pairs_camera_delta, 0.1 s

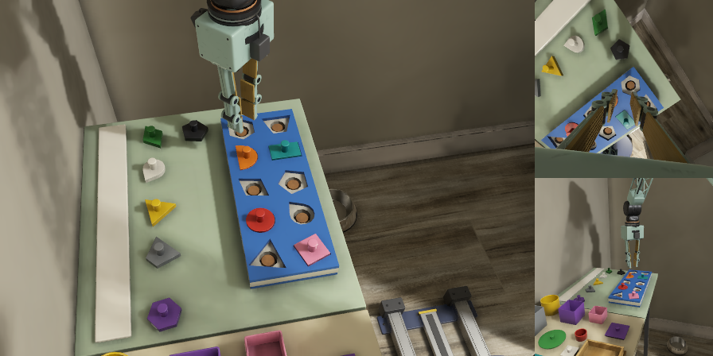R -51 -129 1066, 1 62 78, 58 -64 50, 34. Camera 1644, 0 -62 -79

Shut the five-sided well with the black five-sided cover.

position x=-53 y=-14 z=+20 rotation rx=+0.4 ry=-0.6 rz=+0.4
